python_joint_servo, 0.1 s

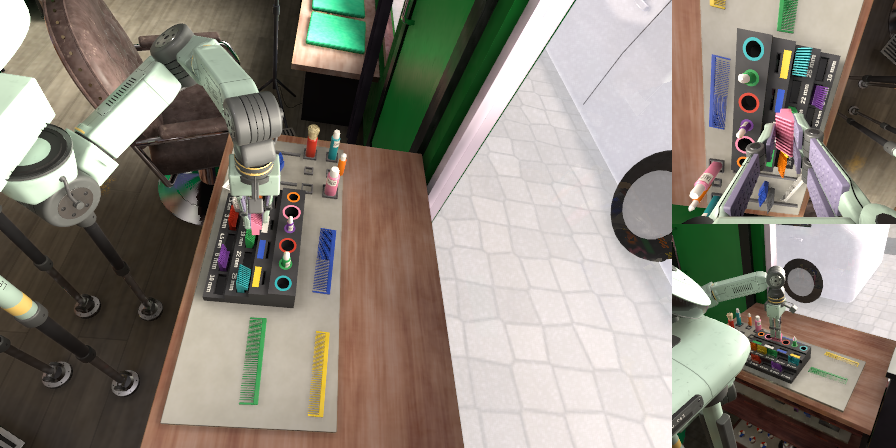R joints -62 110 63 114 60 105 19, 603 -3 178, 0 1 -100, -98 -17 0, 20. Torso joints 609. Base. Camera 683 -438 798, 11 57 -81, 99 4 16
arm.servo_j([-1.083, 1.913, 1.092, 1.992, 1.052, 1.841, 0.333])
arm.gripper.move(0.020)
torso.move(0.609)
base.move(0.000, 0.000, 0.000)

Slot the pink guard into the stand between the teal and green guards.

arm.servo_j([-1.034, 1.861, 1.132, 2.089, 1.091, 1.783, 0.362])
arm.gripper.move(0.014)
